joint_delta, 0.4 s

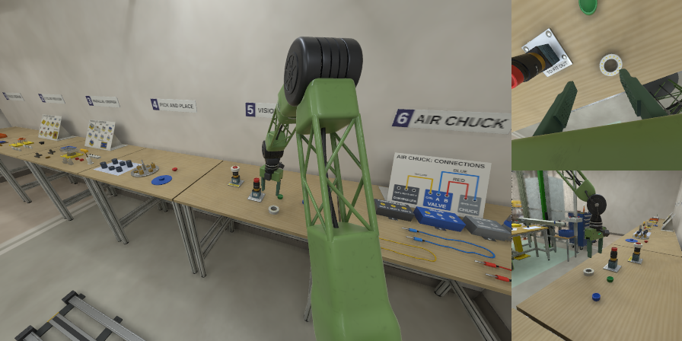R joints -4 29 107 0 44 40, 785 56 113, 1 0 -100, -59 -81 -1, 74. Torso joints 529. Base. Camera 31 188 639, 88 -6 -46, -7 -100 0

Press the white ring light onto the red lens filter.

R513521569499411488500 B500500500
